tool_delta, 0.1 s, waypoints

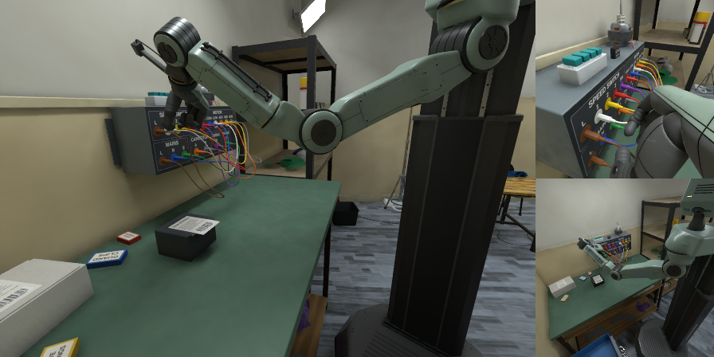R -263 50 695, -50 85 19, 32 -2 95, 8, tips 22 37 129, 24 76 130, 8 52 88, -13 48 79. Base. Camera 1173, -1 28 96, 100 3 0

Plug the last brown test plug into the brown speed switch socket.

R481510489512509488499t500501500i500499500m500500501r500500500 B500500500
